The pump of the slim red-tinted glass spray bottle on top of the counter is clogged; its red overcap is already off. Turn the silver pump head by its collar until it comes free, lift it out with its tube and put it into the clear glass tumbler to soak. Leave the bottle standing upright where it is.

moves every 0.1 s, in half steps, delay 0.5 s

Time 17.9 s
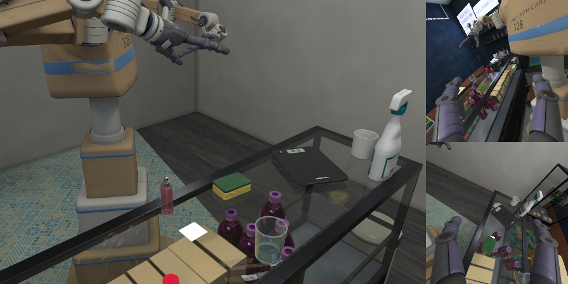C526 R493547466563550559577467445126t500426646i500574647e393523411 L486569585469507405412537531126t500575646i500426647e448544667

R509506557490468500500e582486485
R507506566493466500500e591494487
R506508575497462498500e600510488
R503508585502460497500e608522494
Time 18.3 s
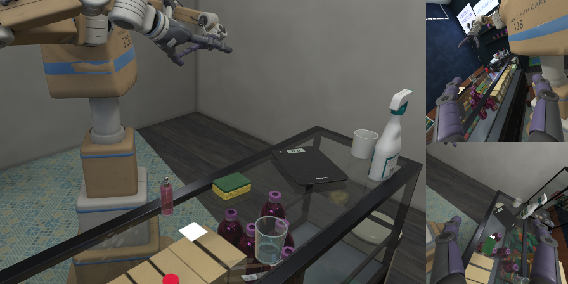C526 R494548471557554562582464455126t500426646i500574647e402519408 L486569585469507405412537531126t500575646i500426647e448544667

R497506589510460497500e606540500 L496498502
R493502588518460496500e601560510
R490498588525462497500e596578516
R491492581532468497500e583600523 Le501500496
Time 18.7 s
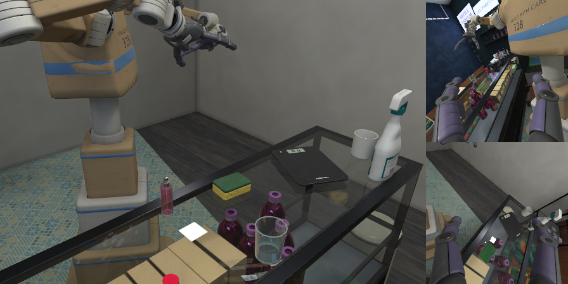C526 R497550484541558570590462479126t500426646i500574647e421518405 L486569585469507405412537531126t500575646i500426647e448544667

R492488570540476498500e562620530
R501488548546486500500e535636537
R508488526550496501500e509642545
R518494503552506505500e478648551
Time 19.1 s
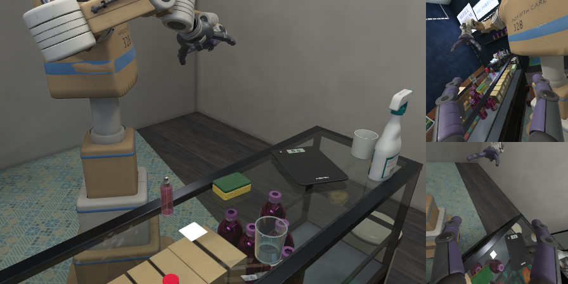C526 R496551502519550584592460503126t500426646i500574647e442529406 L486569585469507405412537531126t500575646i500426647e448544668

R525506477550518508500e449638557
R532522452547530511500e422626562
R534544426545540514500e398612568
R529566404537548518500e380590571
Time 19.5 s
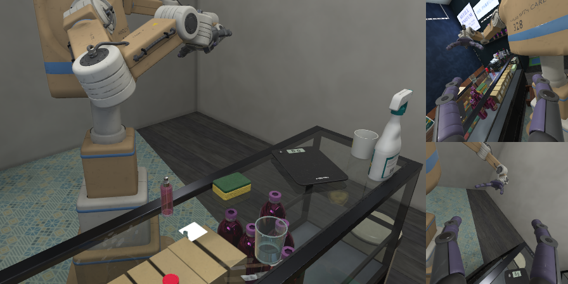C526 R495549515506528596591458506126t500426646i500574647e450548411 L486569585469507405412537531126t500575646i500426647e448544668

R513588384530554523500e366568573
R492604376522556524500e361542572
R469614370515558527500e363518574
R446618367507558530500e367498574
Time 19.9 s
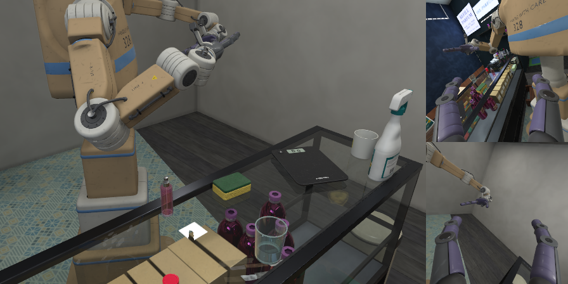C526 R503551508521488597591467476126t500426646i500574647e434583426 L486569585469507405412537531126t500575646i500426647e448544668

R421614369501558531500e373482574
R403604377496554532500e385470571
R392588392492548530500e403460564
R386574405491542528500e418456561
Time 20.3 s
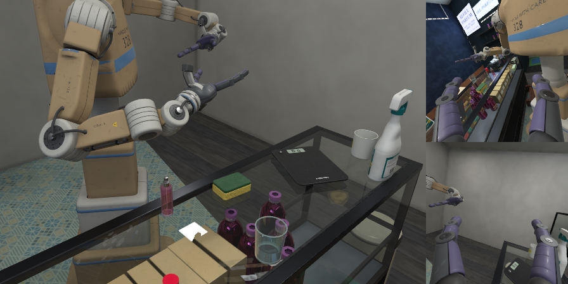C526 R505570483559477577577489438126t500426646i500574647e404593441 L486569585469507405412537531126t500575646i500426647e448544668

R390556420489536527500e434456553
R399540435489530524500e447458545
R412526450490524520500e459464537
R431516465492518514500e471472528
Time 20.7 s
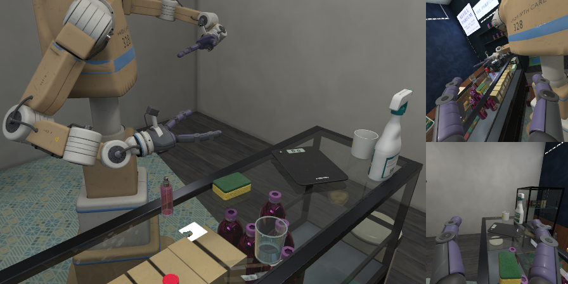C526 R491592458586491550551503414126t500426646i500574647e384589453 L486569585469507405412537531126t500575646i500426647e448544667

R454510477495512509500e483482519
R477504487
R491500495499502502500
hold
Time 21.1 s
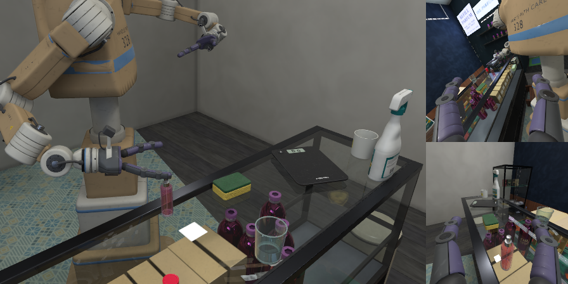C526 R468606439596512524524503403126t500426646i500574647e369579465 L486569585469507405412537531126t500575646i500426647e449544667

hold
hold
hold
hold
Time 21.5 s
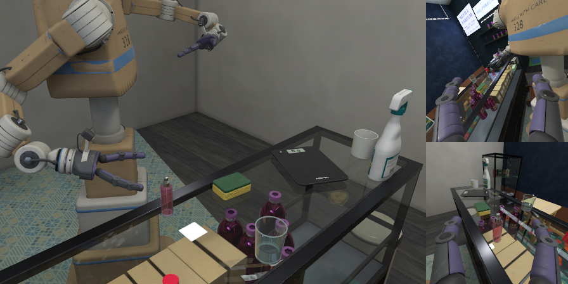C526 R457609433597521514514500401126t500426646i500574647e364575469 L486569585469507405412537531126t500575646i500426647e449544667

R497496500
hold
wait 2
R507512500501500496500t500509500i500491500
R517530501503500490500t500512500i500488500
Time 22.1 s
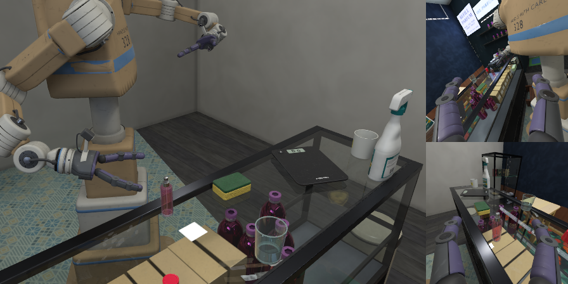C526 R457609433597521514514500401126t500426646i500574647e364575470 L486569585469507405412537531126t500575646i500426647e449544667

R526546499502500484500t500511500i500489500
R533556500502500481500t500508499i500490499
R539554502502500484500t500506500i500489500
R542546504503500487500t500506500i500489500
R541530506t500506500i500488500
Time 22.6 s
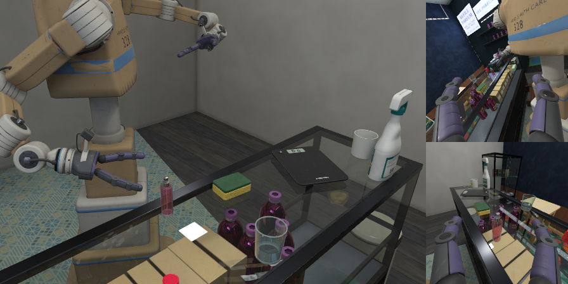C526 R458610433597520514514500401126t500427646i500572647e365575469 L486569585469507405412537531126t500575646i500426647e449544667

R536514505500500497500t500507500i500489498
R531504506t500507500i500489493
R523500503t500508500i500488488
R513500503t500508499i500488486
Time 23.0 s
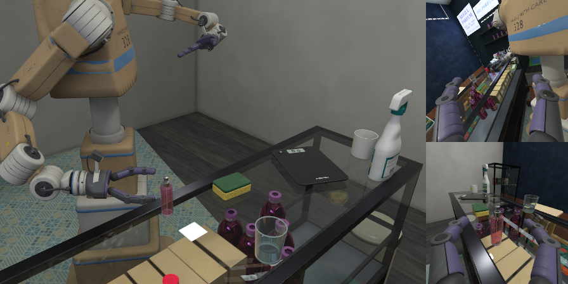C526 R466622434599506514514500401097t500442646i500555647e375585463 L486569585469507405412537531126t500575646i500426647e449544667

Rt500508496i500494492
Rt500508492i500497495
Rt500509489i500498498
Rt500511489i500501500
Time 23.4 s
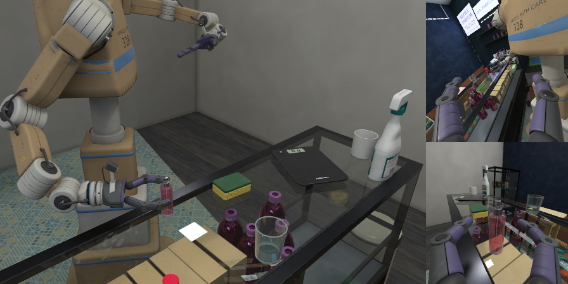C526 R473625435599503514514500401078t500449646i500543645e379588463 L486569585469507405412537531126t500575646i500426647e448544667

Rt500511497i500492497
Rt500498502i500499499
Rt500498498
Rt500499495i500500501
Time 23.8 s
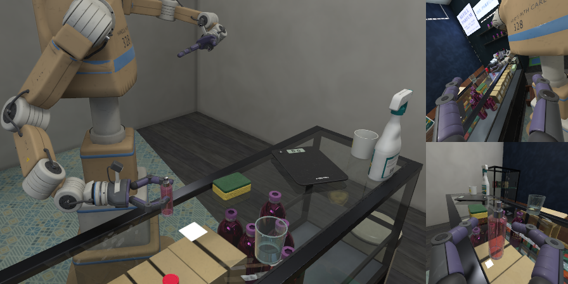C526 R475625435599503514514500401055t500460641i500532632e380589463 L486569585469507405412537531126t500575646i500426647e448544667

Rt500503494i500496500
Rt500504497i500495500
Ri500495500
Rt500504500i500495500
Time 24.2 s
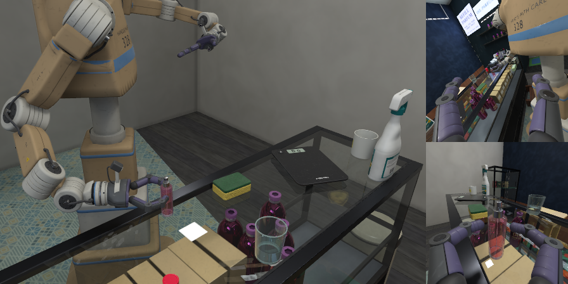C526 R475625435599503514514500401044t500468636i500528630e380589463 L486569585469507405412537531126t500575646i500426647e448544667

Rt500506500i500495500
Ri500495500
Rt500504500i500495500
Rt500503500i500495500
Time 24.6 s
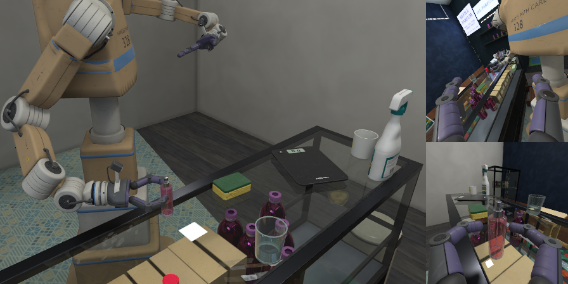C526 R475625435599503514514500401039t500470630i500525630e380589463 L486569585469507405412537531126t500575646i500426647e448544667

Rt500503498i500493497
Rt500511494i500482489
Rt500517490i500473481
Rt500518490i500473481
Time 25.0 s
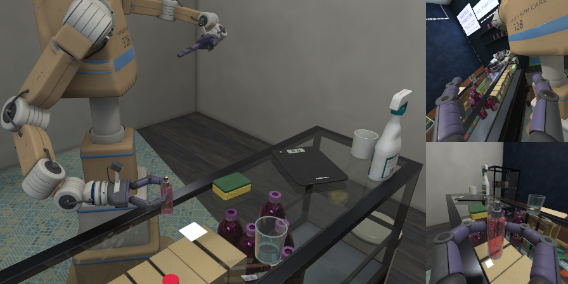C526 R475625435599503514514500401028t500476630i500520631e380589463 L486569585469507405412537531126t500575646i500426647e448544667

Rt500520489i500472482
hold
hold
Ri500471481
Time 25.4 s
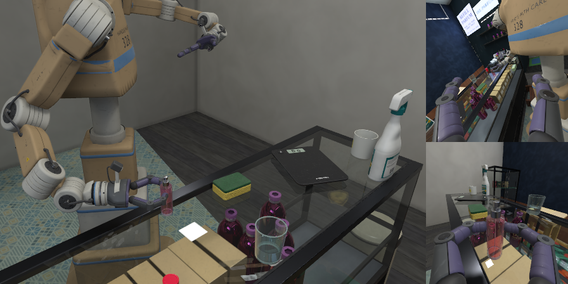C526 R475625435599503514514500401024t500477629i500517629e380589463 L486569585469507405412537531126t500575646i500426647e448544667

R498496499 Lt500498500i500503500
R498482499 L498498499504498501500t500488500i500512500
R497462500 L500500500510494500500t500488500i500512500
R499442514500496500500 L503504500519490502500t500489500i500511500
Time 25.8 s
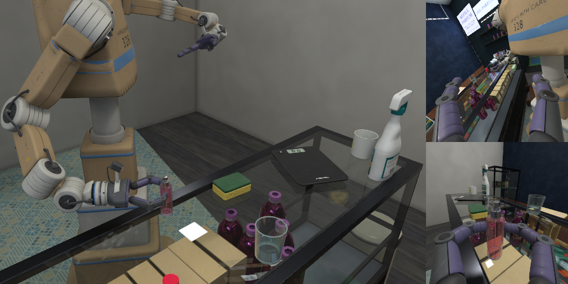C526 R475625435599503514514500401024t500477630i500517630e380589463 L486569585469507405412537531126t500575646i500426647e448544667

R504428534501490498500 L503506500526488505500t500493500i500511500
R509442560501482498500 L504506498531486506500t500494500i500511500
R514468584501474498500 L505506496532484504500t500495500i500511500
R517488599501468498500 L506506495532482504500t500494500i500511500
R518494602500468497500 L505508494534484506500t500493500i500511496
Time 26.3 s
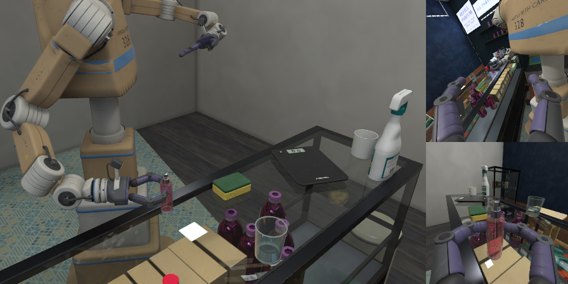C526 R475622435599504514514500401023t500477630i500517630e378588464 L487569585471510405412536531113t500565646i500436647e448543668

R518494605500468497500 L505508494534484506500t500492500i500511492
R518494605500468500500 L505508494534484506500t500492500i500512486
R518494605500466500500 L505506494535484504500t500492497i500511487
R518494605500466500500e533522493 L505506494535484504500t500492494i500511491
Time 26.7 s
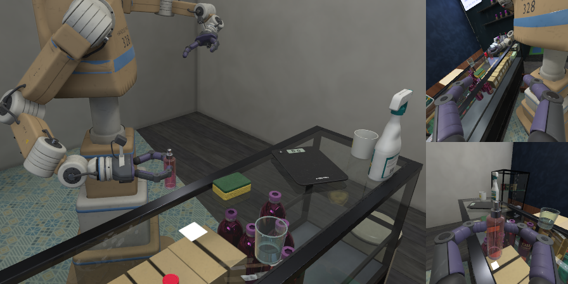C526 R477611447596504526526501404023t500477630i500517630e375586467 L488572585480529406408526528092t500557646i500448647e446539671

R519494603500466500500 L505508494534484506500t500492491i500510496
R519494603500468500500 L505508494532484504500t500490488i500510499e519460482
R518494605500468500500 L505508494532484504500t500489489i500505500e522460471
R518492605500468500500 L506508492534484506500t500491493i500504500
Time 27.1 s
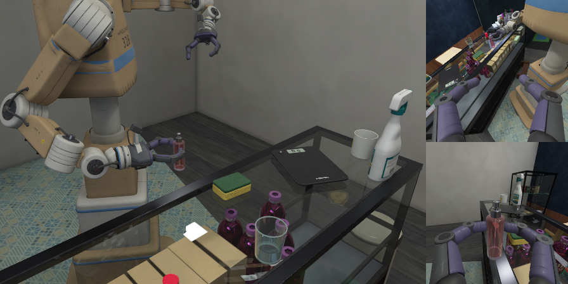C526 R481610470588503547547500412023t500477630i500517630e378588467 L490575584489549414404516522069t500548646i500463640e446535671

R518494602500468500500 L506510492534484506500t500494497i500502500
R519494603500466500500 L509510492535484504500t500495499
R519494600500468500500e575526492 L509512492532484504500t500495500
R519494603500468500500e582522492 L509514492532484504500t500496500
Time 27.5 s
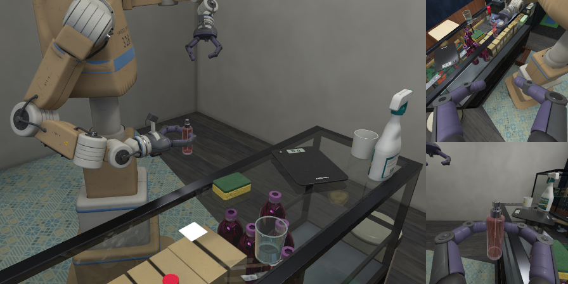C526 R486609495573502569569500427023t500477630i500517630e387595466 L492578583497571429401508512042t500535635i500476631e451526666

R519494603500468500500 L510514493533484503500t500495499i500504498
R520494606500468500500 L512514491535484504500t500499500i500501500
R521492607500468500500 L510514490534484506500t500497499i500506498
R520492606500468500500e609504516 L510516490534484506500t500499500i500498501
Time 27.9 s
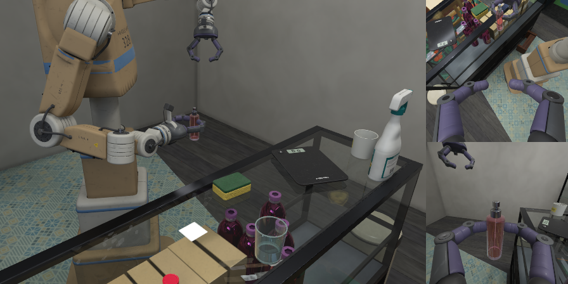C526 R490609518554502584584500446023t500477630i500517630e401600466 L494581582501585448400502501031t500526630i500479631e457519657

R519494603499468502500 L510516490532484504500
R520494606499468502500 L510514490532484504500i500497501e522498409
R520492606500470500500 L508512493528488504500
R520494601500472500500 L505510496520492503500
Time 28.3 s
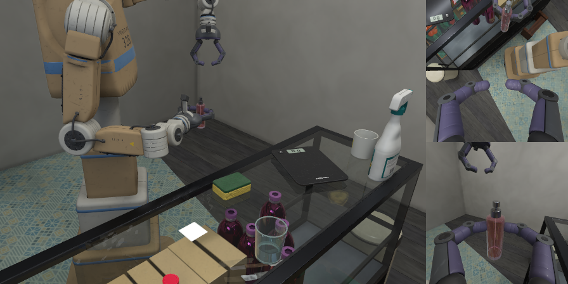C526 R493608538536501593593500464023t500477630i500517630e415603467 L497584581503594467400500491024t500522630i500481630e463514647

R517494586500474500500 L503504500512494501500
R512494567498480499500
R505494539497490500500
Rt500520488
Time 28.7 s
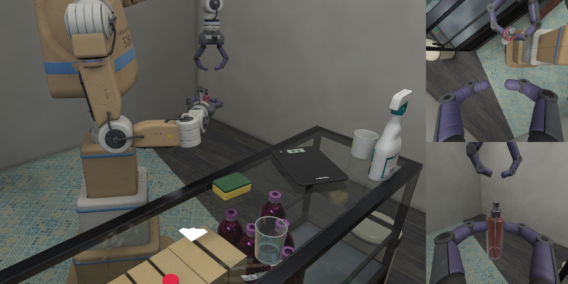C526 R497607560513501599599500487023t500477630i500517630e437603473 L500588579501600490402499479024t500521630i500480631e468511628

hold
hold
hold
L497498500
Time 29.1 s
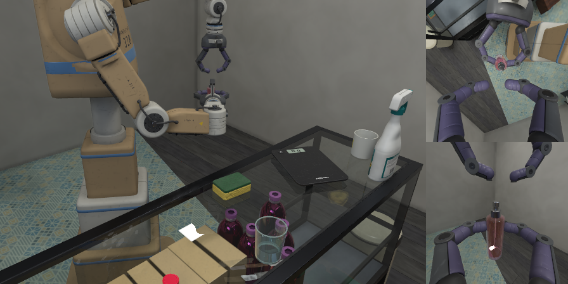C526 R501607579494500600600500506023t500477630i500517630e459594485 L501590579499600500403499475024t500521630i500480631e469511620

L496498499500512500500e496488495
L493498500501552498500e490470497
R497496500 L494496501500588497500
L494496501500606500500e491474495
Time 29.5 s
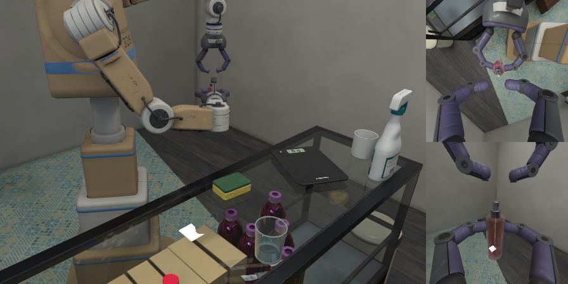C526 R501606580493501600600500507023t500477630i500517630e460594485 L501590579500600500403500475024t500521630i500480631e469511620

L497498500499608502500
L497498500500610500500
L497498500500610500500e492480491
L497496500500610500500
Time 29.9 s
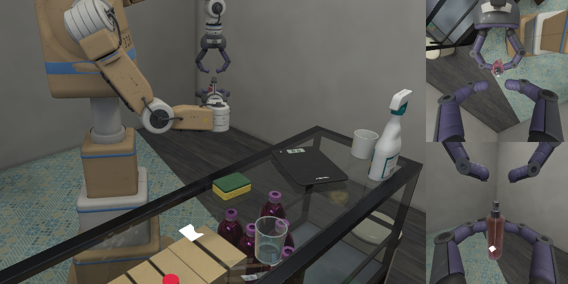C526 R501606580493501600600500507023t500477630i500517630e460594485 L501590579500600500400500508024t500521630i500480631e468507619

L497496500500608500500
L497498500500608500500
L497498500500606500500e491480485
L497498500500608500500
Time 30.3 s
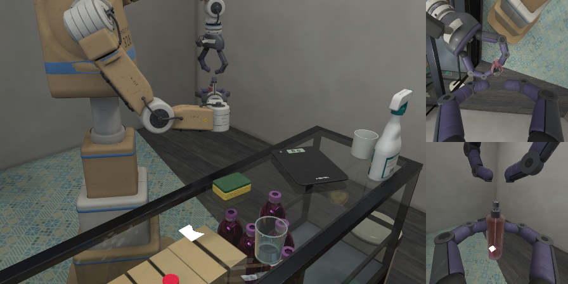C526 R501606580493501600600500507023t500477630i500517630e460594485 L501590579500600500436500576024t500521630i500480631e466502618

L497496500500608500500
L497498500500608500500
L497496500500608500500
L496496502500610500500
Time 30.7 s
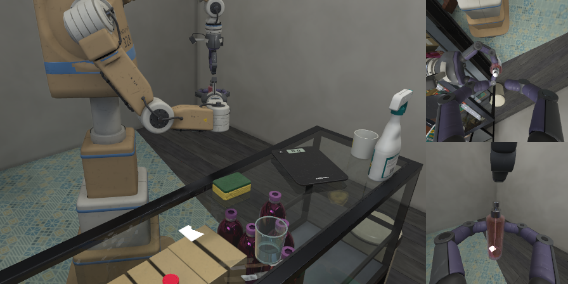C526 R501606580493501600600500507023t500477630i500517630e460594485 L501590579500600500509500600024t500521630i500480631e464498616

L497498500500608500500e498498493
L497498500500608500500e503506500
L497498500500608500500
L497496500500608500500e501502498
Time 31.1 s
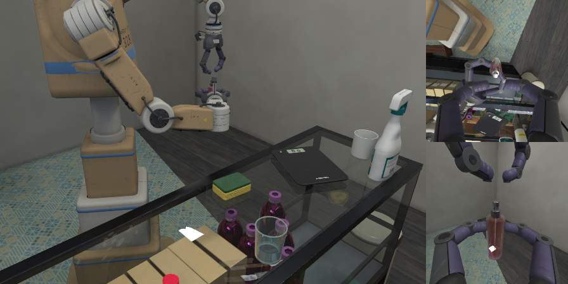C526 R501606580493501600600500507023t500477630i500517630e460594485 L501590579500600500577500563024t500521630i500480631e462494613

L496498502500608500500e503506502
L496498502500608500500e502504501
L497498500500606500500e501502498
L497496500500608500500e501502498
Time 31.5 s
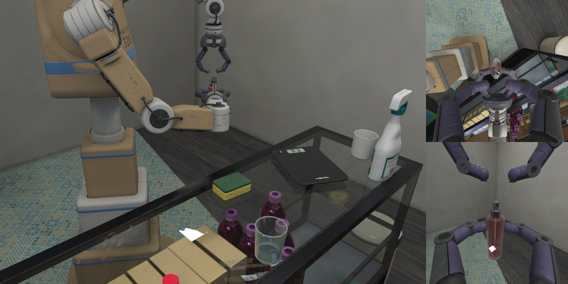C526 R501606580493501600600500507023t500477630i500517630e460594485 L501590579500600500600500490024t500521630i500480631e461493613

L497498500500610500500e504506501
L497498500500608500500
L497498500500608500500e500502497
L497496500500608500500e503506502
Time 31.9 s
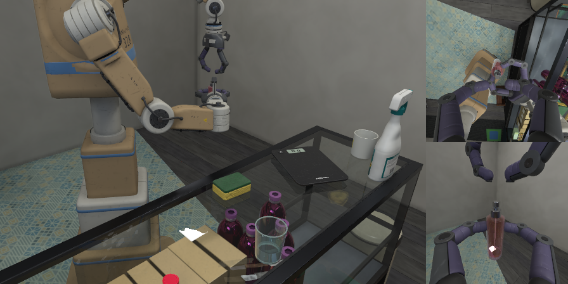C526 R501606580493501600600500507023t500477630i500517630e460594485 L501590579500600500564500423024t500521630i500480631e461493613

L497498500500610500500
L497498500500608500500e500500497
L494502501500596500500
L494516501500556500500
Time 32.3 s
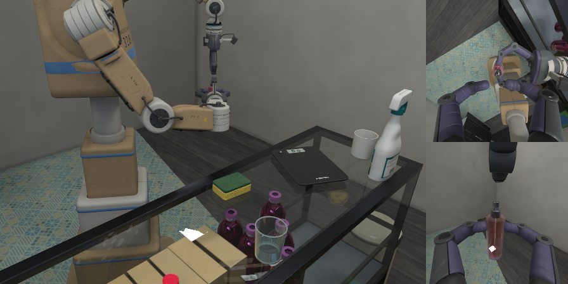C526 R501606580493501600600500507023t500477630i500517630e460594485 L501590579500600500500500400024t500521630i500480631e461493613

L494528501500518500500
L494536498
L496536499
L497530500
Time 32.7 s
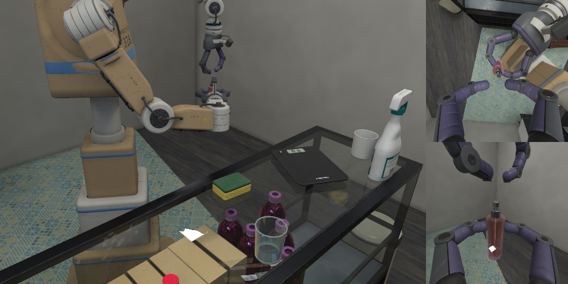C526 R501606580493501600600500507023t500477630i500517630e460594485 L501590579500600500424500435024t500521630i500480631e461493612

L497520500
L497508500498500499500
hold
hold
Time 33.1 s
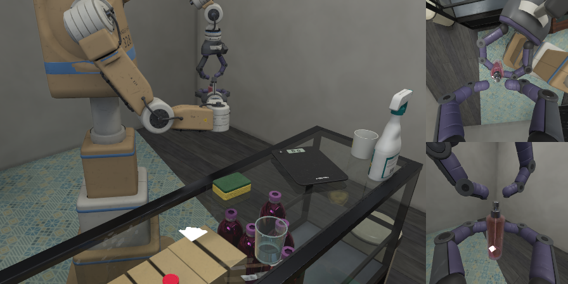C526 R501606580493501600600500507023t500477630i500517630e460594485 L500597578500600500419500441024t500521630i500480631e463497611

Rt500520487i500472482
hold
hold
L494494501
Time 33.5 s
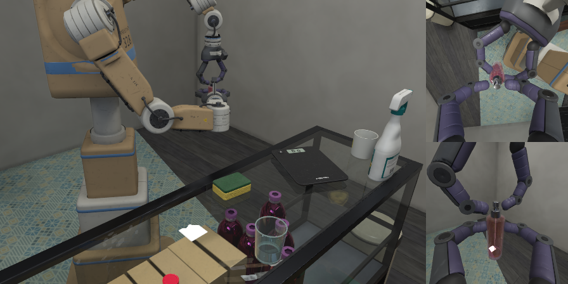C526 R501606580493501600600500507023t500477630i500517630e460594485 L500600579500600500419500441024t500521630i500480631e464499612

hold
hold
hold
L497500500t500499500i500501500
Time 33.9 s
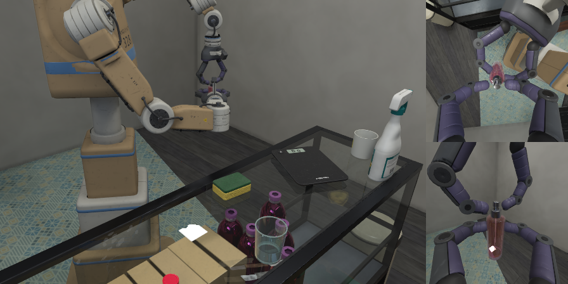C526 R501606580493501600600500507023t500478630i500517630e460594485 L500600578500600500419500441024t500521630i500480631e464499612

L499502502t500496499i500506498
L500506500t500499500i500502500
L500506500t500496498i500507497
L497506500t500500501i500499501
L497504500
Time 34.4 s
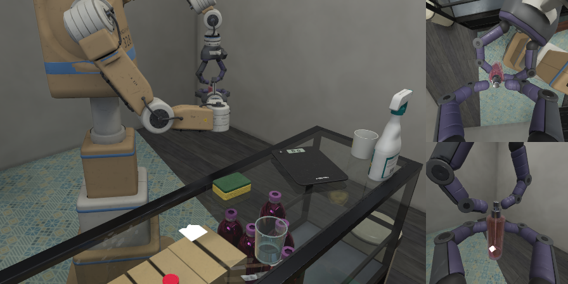C526 R501606580493501600600500507023t500478630i500518630e460594485 L500600579500600500419500441024t500521630i500480631e464498612

L497504500
L499504502
L497506500
L497506500
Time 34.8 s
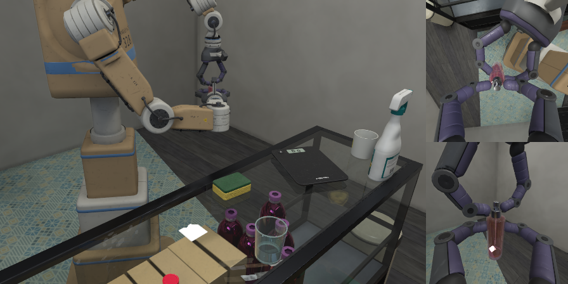C526 R501606580493501600600500507023t500478630i500518630e460594485 L500602578500600500419500441016t500518629i500485629e465499612

R497496500 L497496500
L496494502
hold
hold
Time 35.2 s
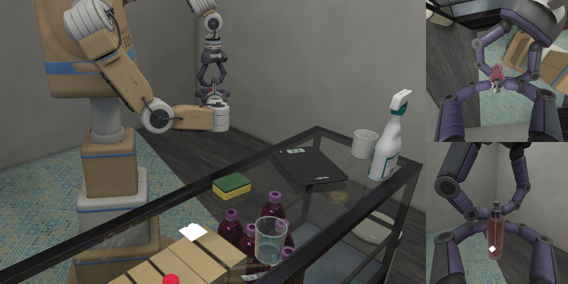C526 R501607580493501600600500507023t500478630i500518630e460594485 L500603578500600500419500441019t500518630i500483630e465500611

hold
hold
L497494500
L497490500t500501500
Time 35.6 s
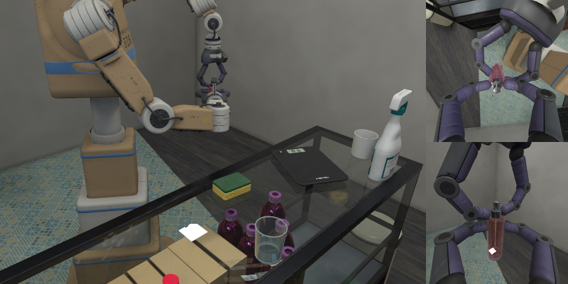C526 R501607580493501600600500507023t500478630i500518630e460594485 L500603578500600500419500441019t500518630i500482631e465500612

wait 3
L499498502t500495500i500505500
L500498500
Lt500495500i500505500
Lt500501500i500502500
